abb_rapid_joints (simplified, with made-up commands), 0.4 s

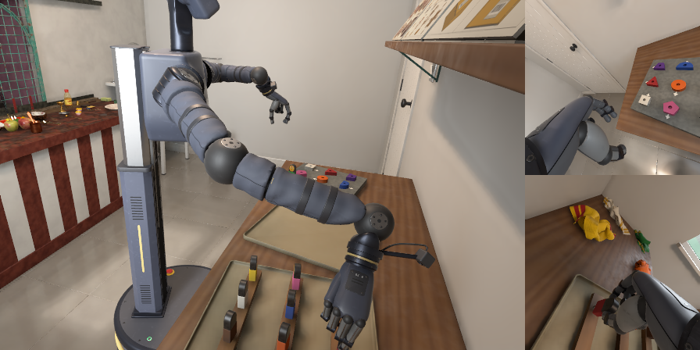R joints 56 62 -63 47 45 -90 100, 444 -710 86, -11 5 -99, -43 -90 0, 12, tips 15 28 124, 15 66 125, 7 44 68, -10 40 61, -21 40 55. L joints 52 82 -51 140 51 -87 78, 419 330 242, 0 0 -100, -92 -38 0, 51, tips 15 -13 124, 24 -79 125, 6 -80 125, -10 -40 66, -21 -39 60. Torso joints 703. Base. Camera 237 -1157 597, 7 92 -39, 100 -6 5
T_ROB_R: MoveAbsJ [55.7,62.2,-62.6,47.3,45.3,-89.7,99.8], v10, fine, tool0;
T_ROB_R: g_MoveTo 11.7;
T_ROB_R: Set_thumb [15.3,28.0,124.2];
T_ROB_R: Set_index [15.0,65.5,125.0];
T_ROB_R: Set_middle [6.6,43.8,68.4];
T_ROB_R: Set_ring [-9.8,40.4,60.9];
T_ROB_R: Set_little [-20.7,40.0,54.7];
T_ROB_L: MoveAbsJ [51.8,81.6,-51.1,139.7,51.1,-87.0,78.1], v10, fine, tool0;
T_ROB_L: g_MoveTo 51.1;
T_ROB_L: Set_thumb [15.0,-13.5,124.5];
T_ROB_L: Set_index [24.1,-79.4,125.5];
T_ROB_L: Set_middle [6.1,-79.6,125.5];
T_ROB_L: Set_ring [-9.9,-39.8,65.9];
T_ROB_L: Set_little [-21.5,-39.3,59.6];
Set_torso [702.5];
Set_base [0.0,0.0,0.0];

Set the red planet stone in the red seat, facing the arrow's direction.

T_ROB_R: MoveAbsJ [52.0,71.4,-61.8,68.7,46.8,-90.6,99.4], v300, fine, tool0;
T_ROB_R: g_MoveTo 0.0;
T_ROB_R: Set_thumb [16.3,43.4,119.4];
T_ROB_R: Set_index [17.3,50.8,120.3];
T_ROB_R: Set_middle [6.6,43.8,64.9];
T_ROB_R: Set_ring [-9.8,41.5,57.2];
T_ROB_R: Set_little [-20.8,40.0,52.4];
T_ROB_L: MoveAbsJ [51.8,81.7,-51.1,139.8,51.1,-86.9,78.1], v10, fine, tool0;
T_ROB_L: g_MoveTo 51.6;
T_ROB_L: Set_thumb [15.0,-13.6,124.5];
T_ROB_L: Set_index [24.1,-79.6,125.5];
T_ROB_L: Set_ring [-9.9,-39.9,65.4];
T_ROB_L: Set_little [-21.3,-39.3,59.6];
